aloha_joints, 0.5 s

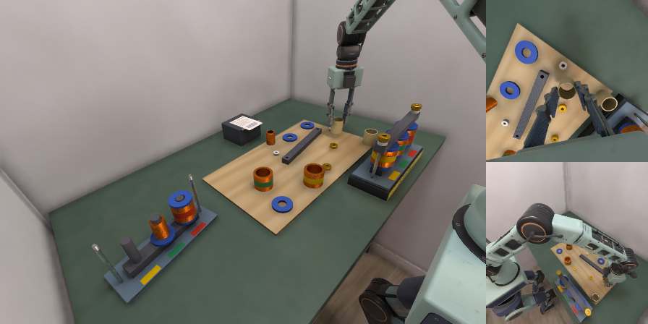R joints 35 50 -8 74 7 57 -4, 496 -391 885, 0 0 -100, -65 -76 0, 41. Torso joints 349. Base. Camera 130 384 1276, 64 -52 -57, -68 -73 -9
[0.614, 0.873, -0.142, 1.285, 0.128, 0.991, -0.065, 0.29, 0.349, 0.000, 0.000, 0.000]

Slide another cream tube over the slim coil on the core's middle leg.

[0.499, 0.675, -0.154, 1.422, 0.108, 1.055, 0.039, 0.27, 0.349, 0.000, 0.000, 0.000]
